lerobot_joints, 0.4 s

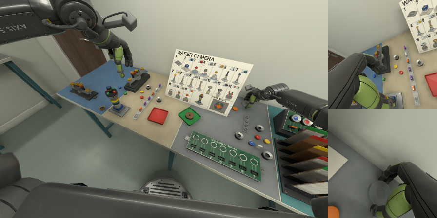R joints 83 51 -107 53 -101 35 -146, 637 -488 15, 2 0 -100, 94 -33 1, 53, tips 15 13 124, 24 80 125, 6 81 125, -10 41 58, -21 40 52. L joints 132 51 -109 112 -93 74 -119, 482 198 313, 0 0 -100, -100 1 0, 63, tips 15 -7 125, 24 -85 126, 6 -86 126, -10 -41 66, -22 -39 60. Torso joints 432. Base. Head 6 50. Camera 100 7 546, 63 6 -77, 10 -99 0
{"right_j1.pos": 83.3, "right_j2.pos": 51.0, "right_j3.pos": -107.1, "right_j4.pos": 53.5, "right_j5.pos": -101.0, "right_j6.pos": 35.3, "right_j7.pos": -145.7, "right_grip.pos": 55, "right_thumb_x.pos": 15.4, "right_thumb_y.pos": 12.9, "right_thumb_z.pos": 124.2, "right_index_x.pos": 23.6, "right_index_y.pos": 80.4, "right_index_z.pos": 125.2, "right_middle_x.pos": 6.3, "right_middle_y.pos": 81.3, "right_middle_z.pos": 125.2, "right_ring_x.pos": -9.5, "right_ring_y.pos": 40.6, "right_ring_z.pos": 57.6, "right_little_x.pos": -21.1, "right_little_y.pos": 39.9, "right_little_z.pos": 52.4, "left_j1.pos": 132.1, "left_j2.pos": 50.5, "left_j3.pos": -109.3, "left_j4.pos": 111.9, "left_j5.pos": -92.6, "left_j6.pos": 74.4, "left_j7.pos": -119.0, "left_grip.pos": 66, "left_thumb_x.pos": 15.3, "left_thumb_y.pos": -7.3, "left_thumb_z.pos": 124.5, "left_index_x.pos": 23.9, "left_index_y.pos": -85.5, "left_index_z.pos": 125.6, "left_middle_x.pos": 6.2, "left_middle_y.pos": -85.9, "left_middle_z.pos": 125.6, "left_ring_x.pos": -9.8, "left_ring_y.pos": -40.5, "left_ring_z.pos": 65.6, "left_little_x.pos": -21.7, "left_little_y.pos": -38.7, "left_little_z.pos": 59.7, "t1.pos": 431.9, "forward.pos": 0.0, "left.pos": 0.0, "turn_left.pos": 0.0, "pan.pos": 5.8, "tilt.pos": 50.4}

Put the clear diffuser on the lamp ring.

{"right_j1.pos": 90.4, "right_j2.pos": 55.1, "right_j3.pos": -106.9, "right_j4.pos": 61.9, "right_j5.pos": -104.2, "right_j6.pos": 42.6, "right_j7.pos": -142.3, "right_grip.pos": 40, "right_thumb_x.pos": 16.1, "right_thumb_y.pos": 27.4, "right_thumb_z.pos": 122.3, "right_index_x.pos": 22.8, "right_index_y.pos": 73.0, "right_index_z.pos": 124.5, "right_middle_x.pos": 6.3, "right_middle_y.pos": 72.9, "right_middle_z.pos": 123.6, "right_ring_x.pos": -10.5, "right_ring_y.pos": 41.5, "right_ring_z.pos": 56.8, "right_little_x.pos": -21.3, "right_little_y.pos": 41.2, "right_little_z.pos": 51.2, "left_j1.pos": 132.2, "left_j2.pos": 50.6, "left_j3.pos": -109.3, "left_j4.pos": 112.0, "left_j5.pos": -92.6, "left_j6.pos": 74.5, "left_j7.pos": -119.0, "left_grip.pos": 66, "left_thumb_x.pos": 15.0, "left_thumb_y.pos": -7.1, "left_thumb_z.pos": 124.5, "left_index_x.pos": 23.9, "left_index_y.pos": -85.3, "left_index_z.pos": 125.6, "left_middle_x.pos": 6.2, "left_middle_y.pos": -85.8, "left_middle_z.pos": 125.7, "left_ring_x.pos": -9.8, "left_ring_y.pos": -40.4, "left_ring_z.pos": 65.2, "left_little_x.pos": -21.5, "left_little_y.pos": -38.8, "left_little_z.pos": 59.8, "t1.pos": 432.0, "forward.pos": 0.0, "left.pos": 0.0, "turn_left.pos": 0.0, "pan.pos": 5.8, "tilt.pos": 50.4}
